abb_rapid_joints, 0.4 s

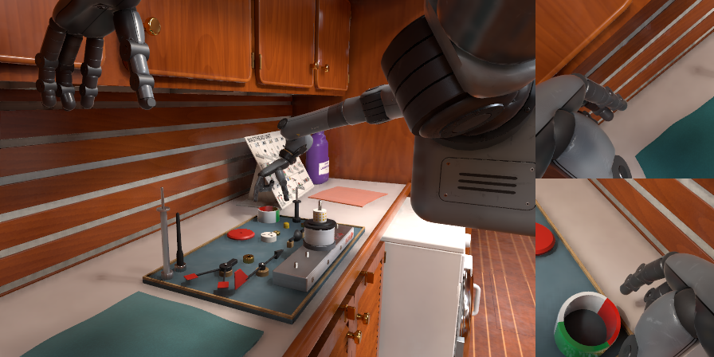R joints 67 59 -81 36 142 -60 -57, 661 -446 79, -11 17 -98, 83 55 0, 60, tips 17 -6 124, 28 98 125, 6 44 75, -13 40 67. L joints 61 138 -39 141 114 -54 35, 428 335 397, 1 0 -100, -100 0 -1, 96, tips 17 13 122, 29 -106 123, 6 -107 125, -18 -107 121. Torso joints 763. Base. Camera 48 630 390, 49 -85 -20, -87 -50 -1
T_ROB_R: MoveAbsJ [66.7,59.5,-80.9,36.3,141.9,-59.8,-56.9], vmax, fine, tool0;
T_ROB_R: g_MoveTo 59.9;
T_ROB_R: Set_thumb [16.7,-5.7,123.7];
T_ROB_R: Set_index [28.2,97.6,125.0];
T_ROB_R: Set_middle [5.6,43.7,75.1];
T_ROB_R: Set_ring [-13.1,40.2,66.6];
T_ROB_L: MoveAbsJ [61.3,138.2,-39.2,141.2,113.9,-53.7,35.0], vmax, fine, tool0;
T_ROB_L: g_MoveTo 96.0;
T_ROB_L: Set_thumb [16.9,12.6,122.0];
T_ROB_L: Set_index [29.1,-106.0,123.5];
T_ROB_L: Set_middle [5.6,-106.9,124.6];
T_ROB_L: Set_ring [-18.0,-107.0,121.0];
Set_torso [762.8];
Set_base [0.0,0.0,0.0];

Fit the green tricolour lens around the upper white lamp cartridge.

T_ROB_R: MoveAbsJ [65.4,62.8,-82.8,47.2,141.7,-52.5,-53.5], vmax, fine, tool0;
T_ROB_R: g_MoveTo 59.5;
T_ROB_R: Set_thumb [16.7,-4.2,123.7];
T_ROB_R: Set_index [28.0,96.3,124.9];
T_ROB_R: Set_middle [5.6,43.7,75.2];
T_ROB_R: Set_ring [-13.3,40.3,65.9];
T_ROB_L: MoveAbsJ [61.3,138.2,-39.2,141.1,113.8,-53.7,35.0], vmax, fine, tool0;
Set_base [0.1,0.0,0.0];
